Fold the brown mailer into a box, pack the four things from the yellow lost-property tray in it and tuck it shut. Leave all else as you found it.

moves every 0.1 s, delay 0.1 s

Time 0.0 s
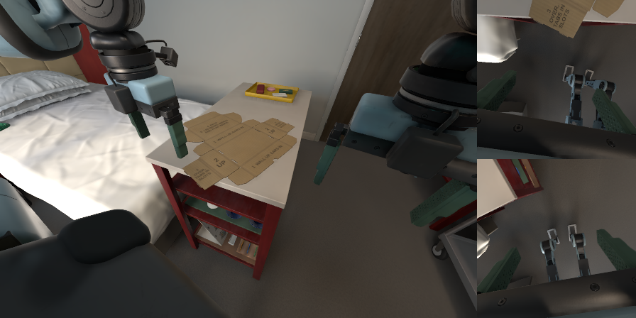C541 R547549284500600500584500446110e602506232 L464548316500600501584500445110e389502300 E533541

hold
R500497500e501505503 L500497500e500495498
R500490500e502510508 L500490500e500483493
R500483499e501508510 L500482500e500472489
R500477499e499502509 L500477500501500500500e501468488
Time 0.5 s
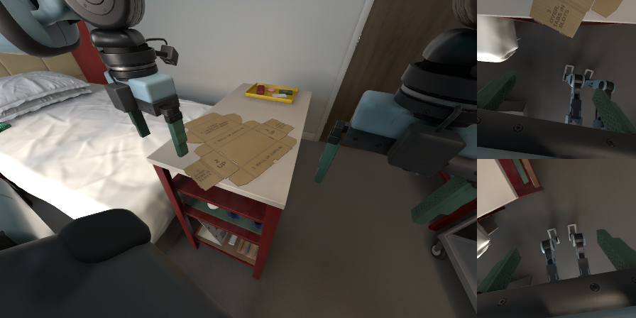C541 R547548285500600500584500446110e603511234 L464548317500600500584500445110e390501299 E533541

R500475500e497498508 L499475499e501470490
R500477500e496494506 L500476500e501472492
R500480500500500499500e497492504 L500480501e501474494
R500481501e497492503 L500481500e501474494
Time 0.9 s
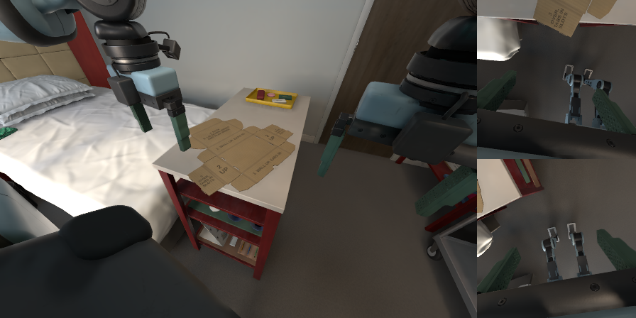C541 R548546287500600500584500446110e603519239 L465546318500600501584500445110e392496296 E533541

R500482501e497493503 L500482500e501474494
R501488500e498496503 L500487500e502476497
Re499502503 L500496501e501486499
R500501501500500501500
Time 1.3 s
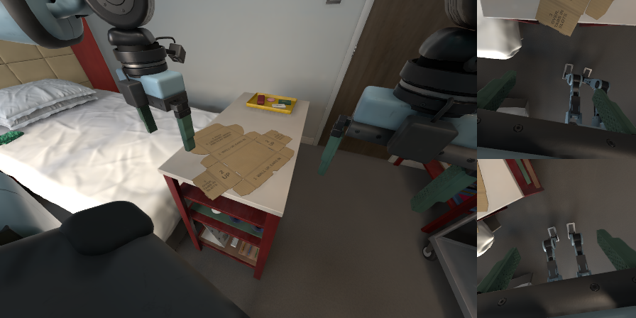C541 R550548289501600500584500446110e603525243 L467548321500600501584500445110e394495296 E533541

L500501500499500500500
R500498500500500500500
hold
E498501
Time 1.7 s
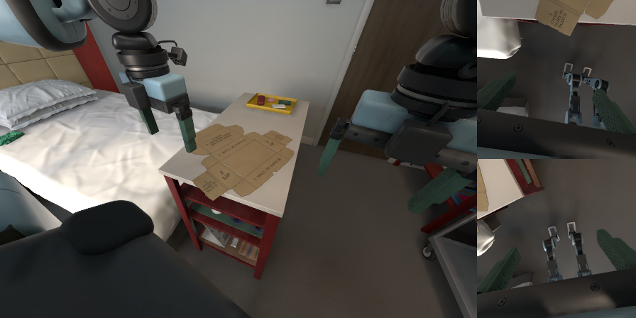C541 R550549289500600500584500446110e603526243 L467549321500600500584500445110e394493297 E533541

E481506
E452515
E420525
E398531
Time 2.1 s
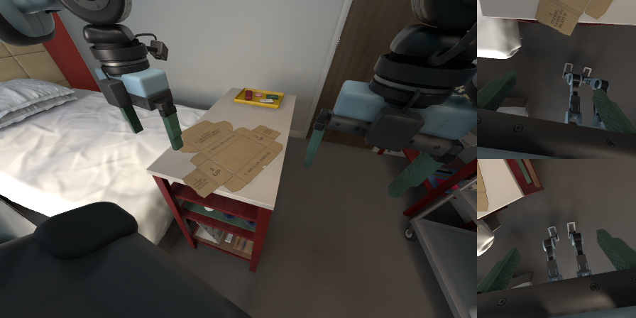C543 R543548294500600500590500456110e601525255 L457548317500600500589500455110e387493284 E527543

E396532
E415526
E448516
hold
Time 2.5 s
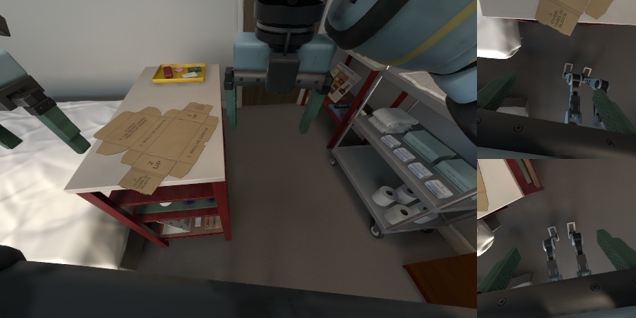C550 R513546306500600500600500496110e582523294 L425545292500600500600500495110e374490234 E503551

hold
hold
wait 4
B500499501
B501497503
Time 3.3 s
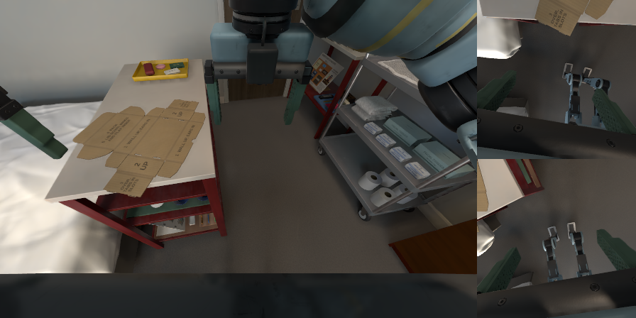C551 R509545307500600500600500501110e579522298 L422545288500600500600500500110e374490227 E500552

B502495505
B503493507
B503492509
B504490512
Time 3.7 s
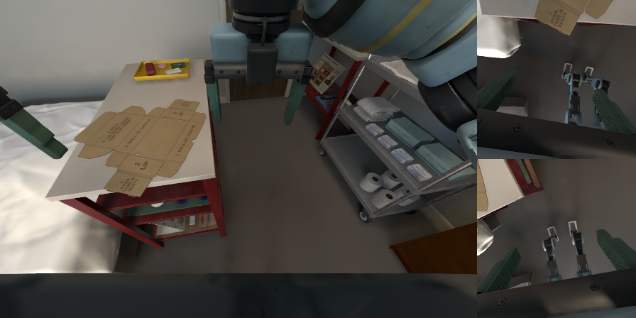C551 R509545307500600500600500501110e579522298 L422545288500600500600500500110e374490228 E500552

B505488514
B505486515
B506485517
B507483519
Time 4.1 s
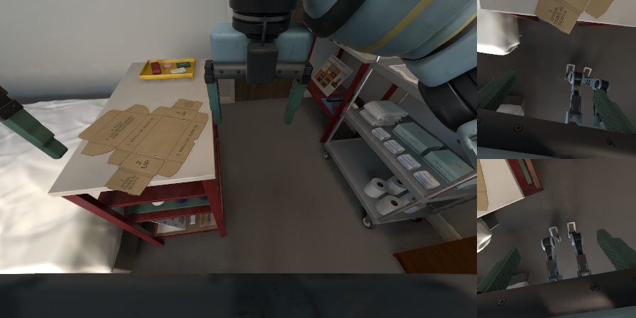C551 R509545307500600500600500501110e579522298 L422545288500600500600500500110e374490227 E500552

B508481521
B508479522
B509478524
B509477526
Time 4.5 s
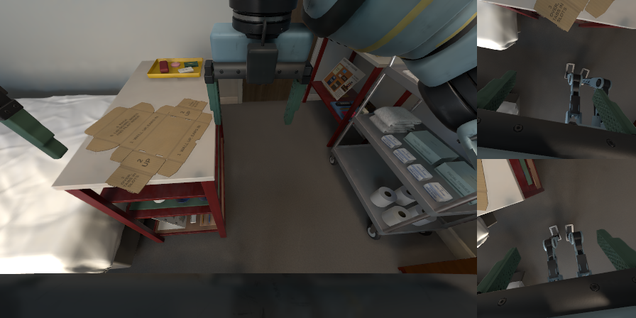C551 R509545307500600500600500501110e579522298 L422545288500600500600500500110e374490227 E500552

B510475528
B511474529
B511473530
B512471532
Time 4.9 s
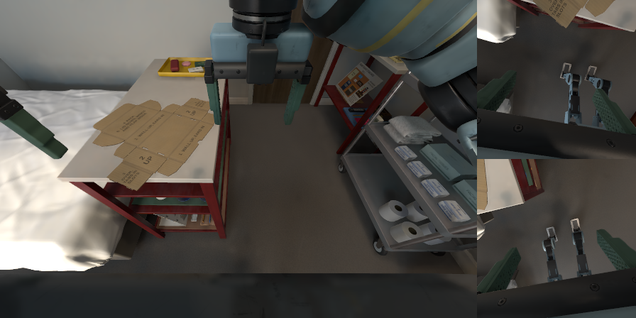C551 R509545307500600500600500501110e579522298 L422545288500600500600500500110e374490228 E500552

B512470534
B513469535
B513467536
B514466537
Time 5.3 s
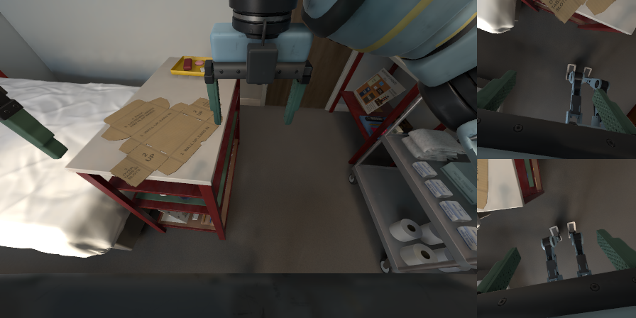C551 R509545307500600500600500501110e579522298 L422545288500600500600500500110e374490228 E500552

B515465539
B515465539
B515464540
B515464541
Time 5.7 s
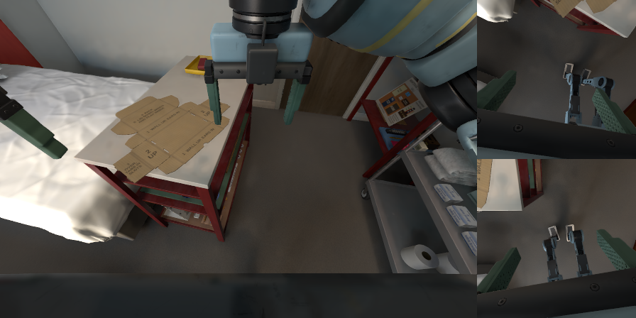C551 R509545307500600500600500501110e579522300 L422545288500600500600500500110e376490226 E500552

B515463542
B516462542
B517461543
B517461544
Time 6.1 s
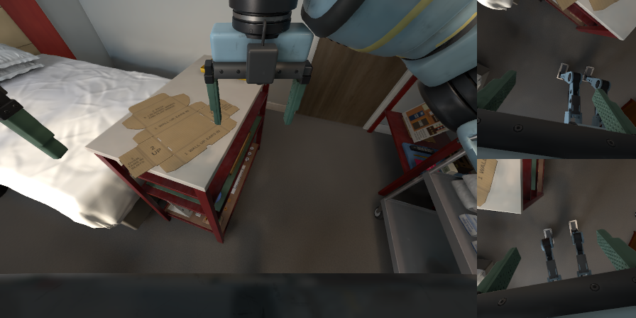C551 R509545307500600500600500501110e579522298 L422545288500600500600500500110e374490228 E500552

B516461544
B516461544
B517460544
B517460544
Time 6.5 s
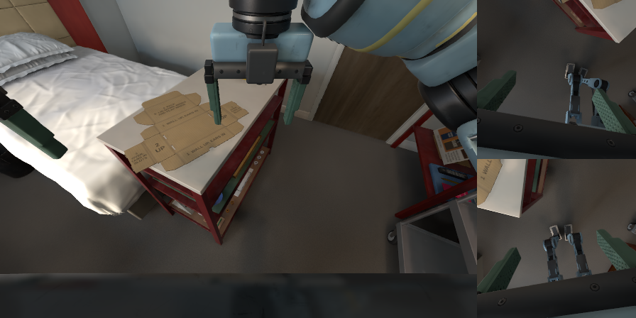C551 R509545307500600500600500501110e579522298 L422545288500600500600500500110e374490228 E500552

B517461544
B516461544
B516460544
B516461543
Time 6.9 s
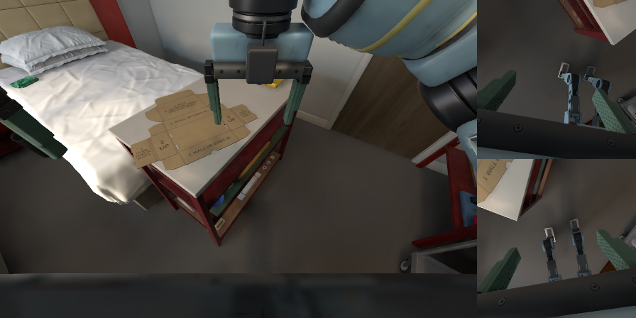C551 R509545307500600500600500501110e579522298 L422545288500600500600500500110e374490227 E500552

B517461544
B517462543
B516462542
B515462542
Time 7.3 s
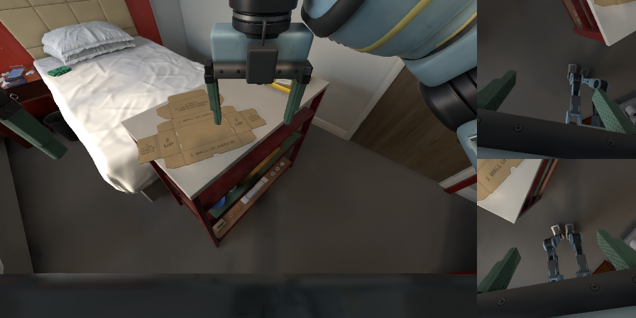C551 R509545307500600500600500501110e578522298 L422545288500600500600500500110e374490227 E500552

B515463541
B515464540
B515465539
B514466538
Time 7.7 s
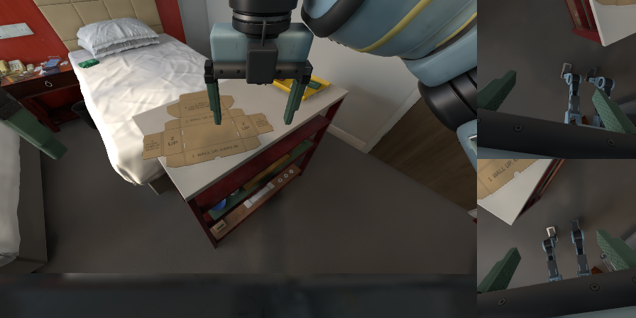C551 R509545307500600500600500501110e578522298 L422545288500600500600500500110e374490228 E500552

B514467537
B513469535
B513469534
B512470533
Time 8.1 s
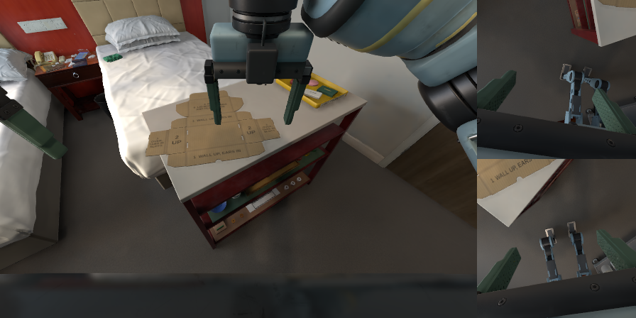C551 R509545307500600500600500501110e578522298 L422545288500600500600500500110e374490228 E500552

B512471532
B511473531
B510475529
B510476527
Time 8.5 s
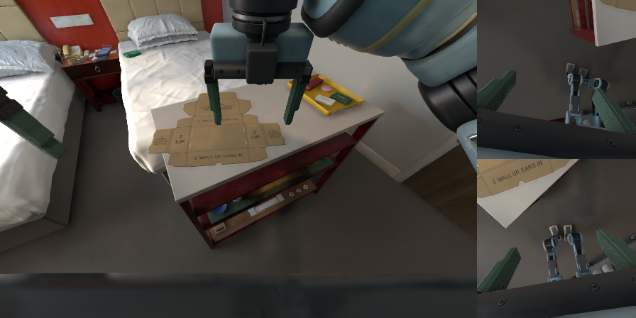C551 R509545307500600500600500501110e578522298 L422545288500600500600500500110e374490227 E500552

B510477525
B509478524
B508480522
B507482520
